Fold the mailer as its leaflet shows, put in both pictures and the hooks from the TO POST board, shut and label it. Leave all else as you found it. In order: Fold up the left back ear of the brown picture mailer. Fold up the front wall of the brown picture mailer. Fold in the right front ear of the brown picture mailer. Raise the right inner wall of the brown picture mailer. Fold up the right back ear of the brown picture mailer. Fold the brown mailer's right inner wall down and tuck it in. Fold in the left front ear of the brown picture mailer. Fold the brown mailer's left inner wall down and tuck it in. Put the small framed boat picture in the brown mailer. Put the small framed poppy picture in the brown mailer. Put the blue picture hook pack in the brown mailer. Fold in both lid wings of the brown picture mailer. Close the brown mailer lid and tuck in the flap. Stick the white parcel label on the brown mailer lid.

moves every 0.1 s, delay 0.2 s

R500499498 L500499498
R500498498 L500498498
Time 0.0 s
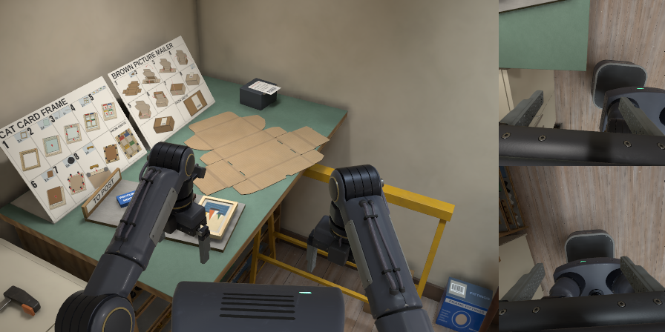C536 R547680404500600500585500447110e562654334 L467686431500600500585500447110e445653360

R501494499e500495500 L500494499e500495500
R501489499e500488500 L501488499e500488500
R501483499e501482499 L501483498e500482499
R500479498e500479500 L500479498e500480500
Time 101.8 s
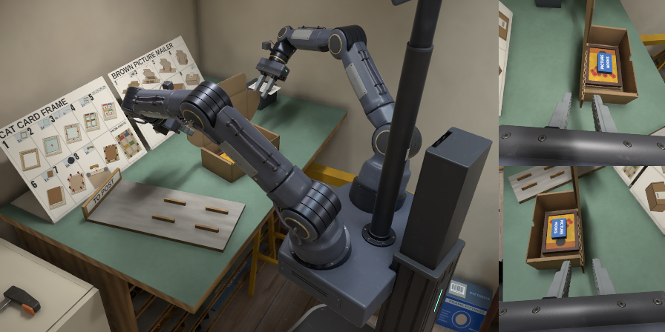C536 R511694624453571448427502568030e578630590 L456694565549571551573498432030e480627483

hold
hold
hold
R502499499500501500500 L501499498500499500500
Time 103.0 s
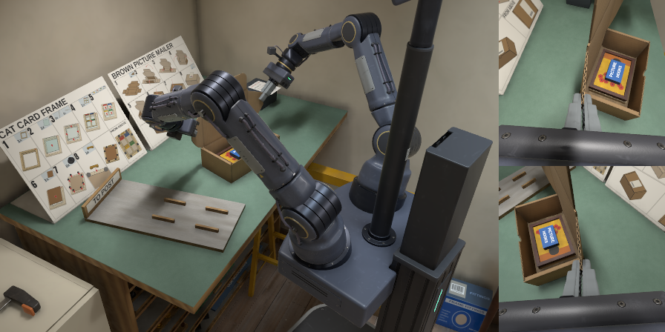C536 R513694620436571471459501591002e589613577 L461694564525571566594499466002e491613471

R502499485500530500500 L515499498500470500500
R501499485500530500500 L515499500500470500500
R500499487500526500500 L513500502500474500500
R499499489500522500500 L511500503500478500500
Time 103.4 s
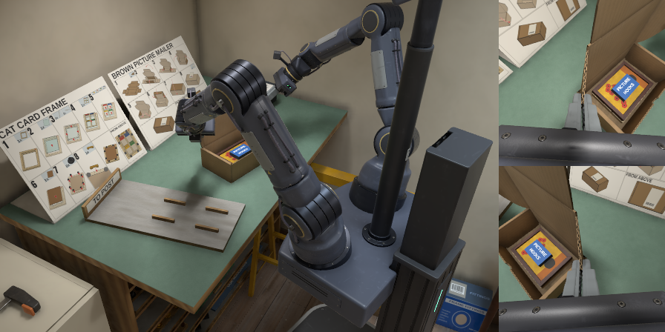C536 R515694614429571502503500600002e598604565 L467694562493571571600499510002e503605467

R498499490501521501500 L510500504500479500500
R497500489501523502500 L512502504501477501500
R497501488502523503500 L512502504502477503500
R499503489503519504500 L511502503504481504500
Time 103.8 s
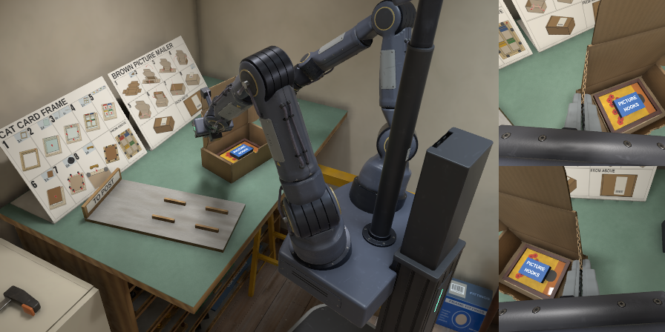C536 R514694609434570527538500593002e600601558 L471694563469570564590500544002e521600477

R501503491503514505500 L509503502505485504500
R501503492503512505500 L508503502505488504500
R502505492505511507500 L508505500507489506500
R504508490509510511500 L510508497510490510500
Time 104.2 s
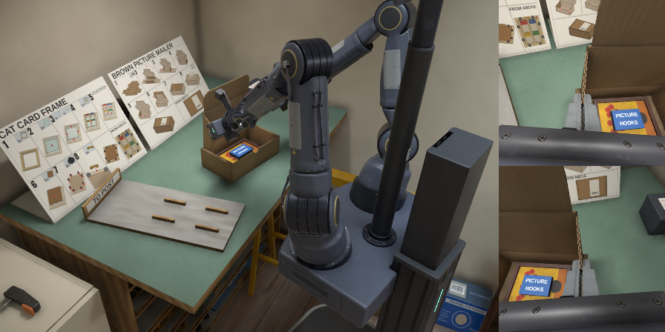C536 R514695605439564547561499579002e601602560 L475695564449564557575500567002e539602487

R507511490511507513500 L510511494513493512500
R508513491513504515500 L509513493514497514500
R508514493514501515500 L508513492514499515500
R507513494513500514500 L507513493513500515500
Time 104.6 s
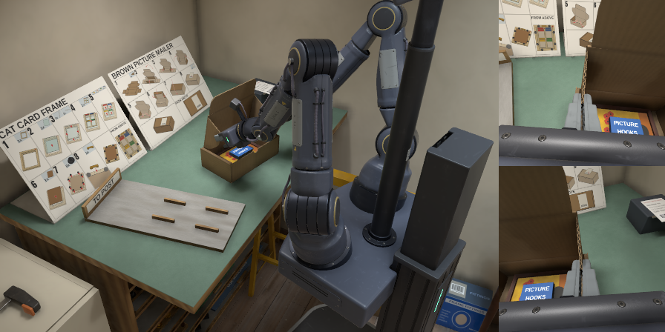C536 R515699601436546562570501571002e592607568 L479699563433545559566499575002e537606496

R507512495512500512500 L506512494511501514500
R506511496511499510500 L504511495510501512500
R504508497508499508500 L503508496507501509500
R502504498504500504500 L502504498
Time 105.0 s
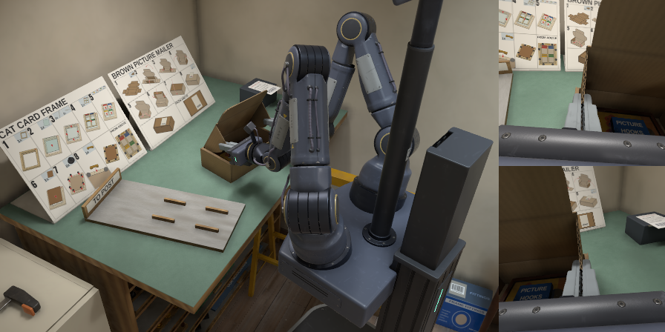C536 R518705599429520568570501572002e573621578 L482705560427520566567498574002e539619514

L501500499501500501500
hold
hold
L500499500500500500514
